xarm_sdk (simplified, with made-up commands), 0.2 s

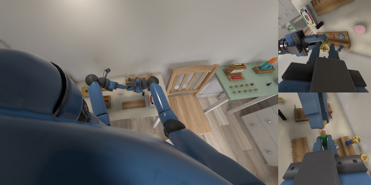R 452 279 902, -15 77 -63, 87 40 29, 18. L 423 315 937, 48 -55 -68, 21 83 -52, 29. Base. Camera 89 27 1644, 43 19 -88, 41 -91 0
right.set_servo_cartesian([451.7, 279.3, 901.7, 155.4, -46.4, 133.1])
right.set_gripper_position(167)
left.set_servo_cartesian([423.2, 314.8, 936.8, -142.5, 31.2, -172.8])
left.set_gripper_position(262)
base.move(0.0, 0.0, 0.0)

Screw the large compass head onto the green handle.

right.set_servo_cartesian([451.7, 279.1, 902.0, 155.5, -46.4, 133.1])
right.set_gripper_position(0)
left.set_servo_cartesian([426.6, 311.8, 933.3, -142.5, 31.2, -172.8])
left.set_gripper_position(224)
